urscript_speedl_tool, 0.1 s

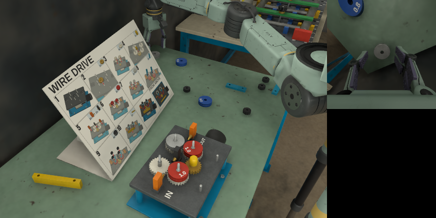R -39 598 1124, 0 100 0, -85 0 -53, 69. Base. Camera 1467, 0 65 76, 100 0 0

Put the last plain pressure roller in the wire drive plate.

speedl(in_tool([0.000, 0.000, 0.000, 0.00, 0.00, 0.00]), a=5)
rq_move(108)
set_base([0.000, 0.000, 0.00])
